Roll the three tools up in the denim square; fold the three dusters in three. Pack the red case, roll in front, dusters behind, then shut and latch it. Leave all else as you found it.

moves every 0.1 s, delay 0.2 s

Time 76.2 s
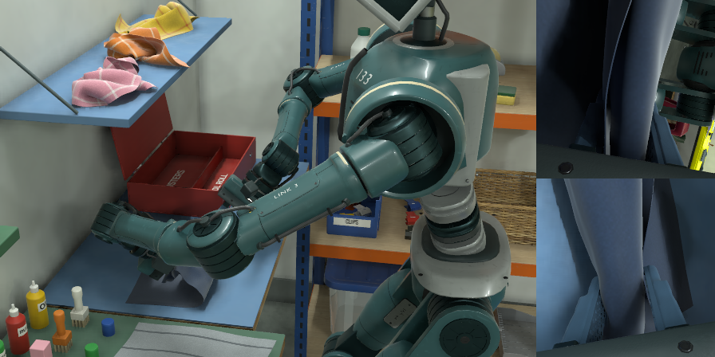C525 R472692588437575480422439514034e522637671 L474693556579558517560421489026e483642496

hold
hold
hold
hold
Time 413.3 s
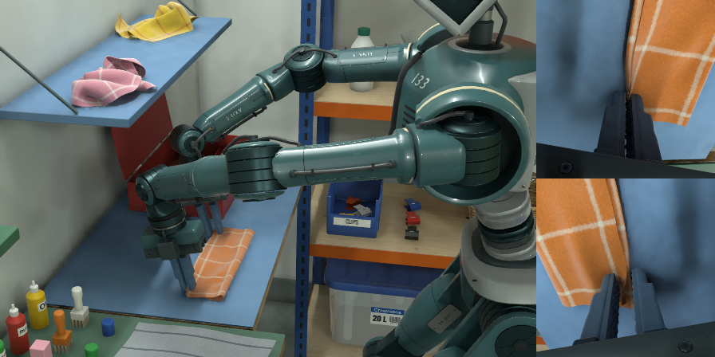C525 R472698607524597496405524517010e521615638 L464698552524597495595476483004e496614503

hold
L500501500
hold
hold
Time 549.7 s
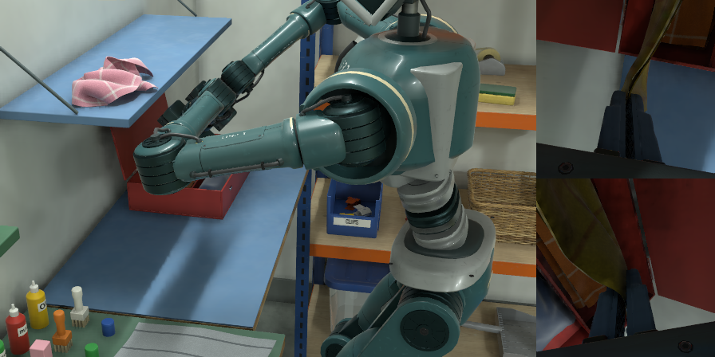C525 R451666678442573537428433520005e540591692 L443660623441573534572567481003e458623531

R496504528501499498500 L500503528501498502500
R495504527501499498500 L499503527501498502500
R495506524500498498500 L498503524500498502500
R494506521500498498500 L497504521500498502500
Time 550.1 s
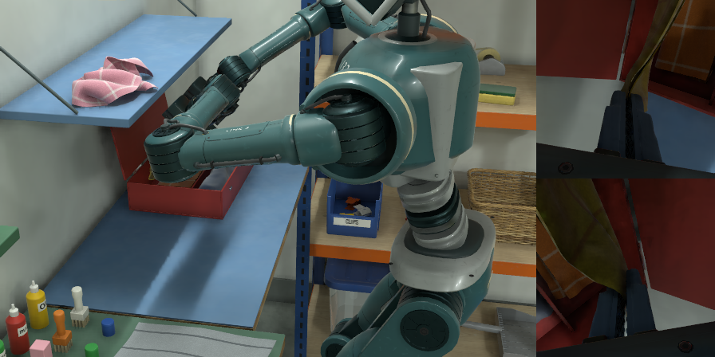C525 R449667690444574536426435517005e543594695 L443661635437571532570569484003e461624543

R493506517 L496505516501498502500e506497516
R492507511500499499500e497512500 L494506510e503494511
R490508507501499500500 L491507506501499501500e501494505
R488510506501499502500 L489510504e501498503
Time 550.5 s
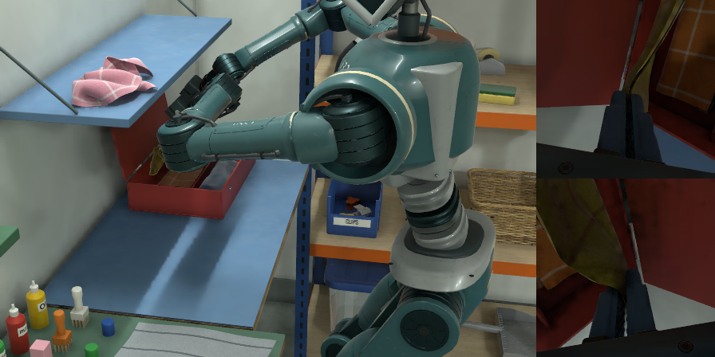C525 R446670699445576535423437515005e543596695 L441663644434569530569571486003e465623553

R487512503501499503500 L487514503
R487513503501500503500 L486517503
R489514503500500503500 L488519503
R492516502500500503500 L491520502
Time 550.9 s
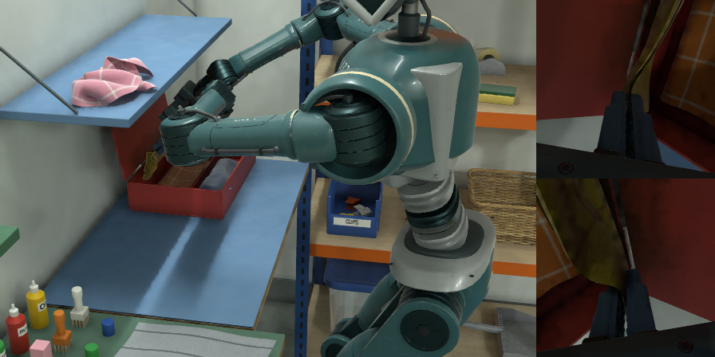C525 R441675702443575535424436513005e539602693 L436668646433568530568572488003e465623555

R495517501 L494520501500500498500
R497517500 L497518500499500497500
R499511500 L499510500499500498500
hold
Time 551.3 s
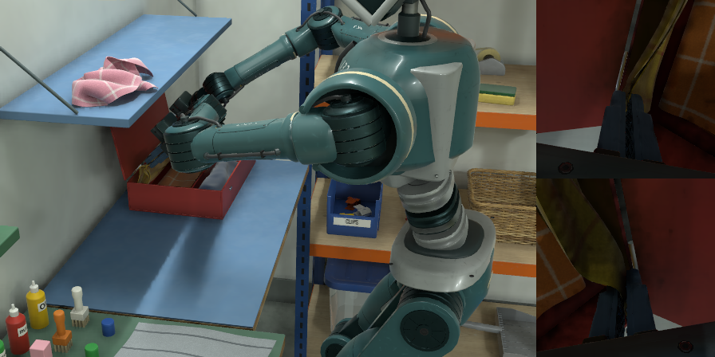C525 R438682703441572535427433514005e536607691 L432676647434569530569571488003e467627556

R500503500500500500500 L500501500
hold
hold
hold
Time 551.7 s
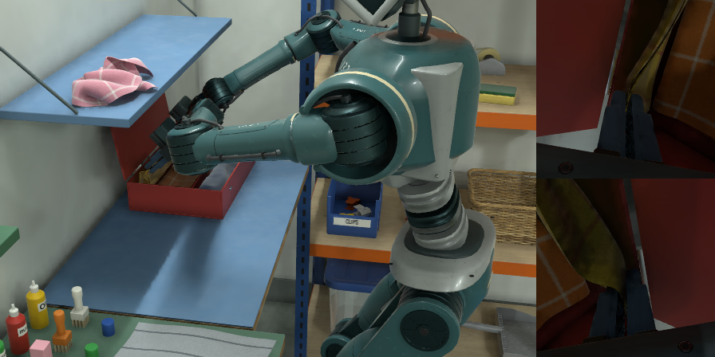C525 R437684703440572536427433513005e536609691 L432679647435571529570570487003e467628557

R504503499499499499500 L505501499499500498500
R508504498498499498500 L510503497498499497500
R510502498498499497500 L512504497498498497500
R510500497498498497500 L512505497498498496500
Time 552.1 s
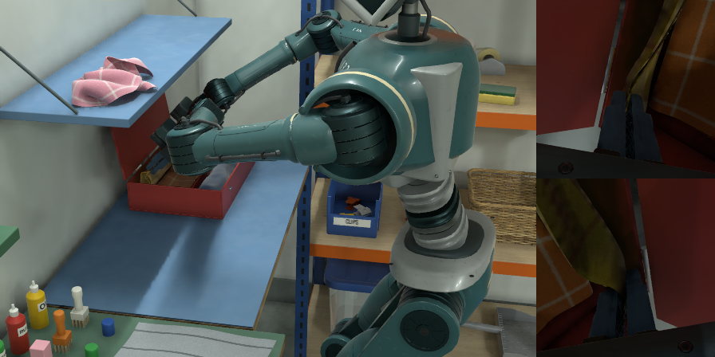C525 R438685703440573534427433513005e536609691 L433680646437572528572568486003e467628557

R510503497497498495500 L512506497497498494500
R510506497496499493500 L512508497496499492500
R510508497496499491500 L512510496496499491500
R509509497497499491500 L511510496497499490500
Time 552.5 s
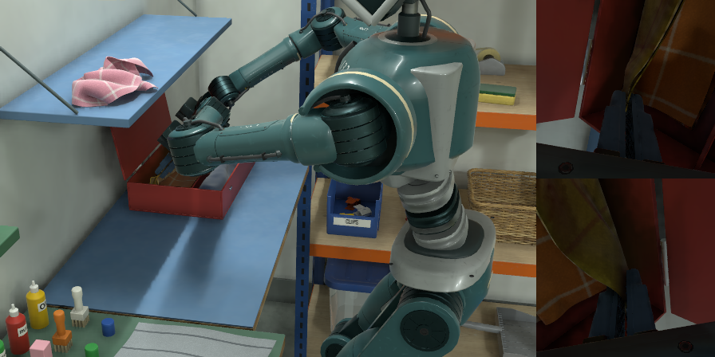C525 R443686702444577530422439514005e539607693 L439682645442578524577562486003e468628558

R508509497498499492500 L510510498497499490500
R508510498498499493500 L508510498498499491500
R507510499497499493500 L507510498498500491500
R505508499497500494500 L505510498498500491500
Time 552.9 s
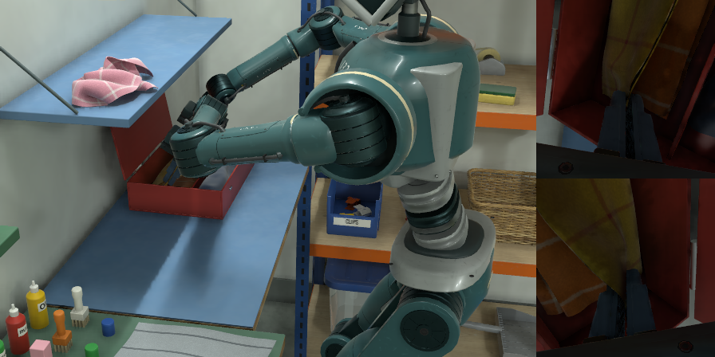C525 R447690700454585526415449515005e537607692 L443686644454587519586549484003e469629559

R502504498499500496500 L503506499
R501501499
hold
hold
